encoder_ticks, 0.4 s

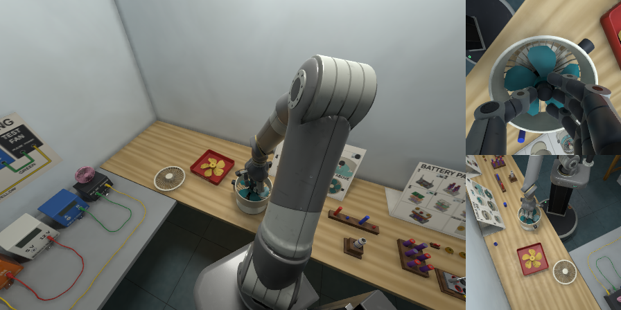R joints 52 22 24 130 -25 32 -15, 421 -204 155, 5 -1 -100, 99 -15 5, 24, tips 0 -22 176, 30 15 177, 0 25 179, -30 17 177. Torso joints 830. Base. Head -27 46. Camera 12 120 891, 62 -31 -72, -45 -89 0
2640,2304,2321,3525,1762,2413,1881,24,0,-22,176,30,15,177,0,25,179,-30,17,177,830,0,0,2048,1743,2570

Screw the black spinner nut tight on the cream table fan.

2475,2289,2167,3522,1825,2409,2401,9,0,-14,173,30,15,177,0,14,176,-30,17,177,830,0,0,2048,1744,2570
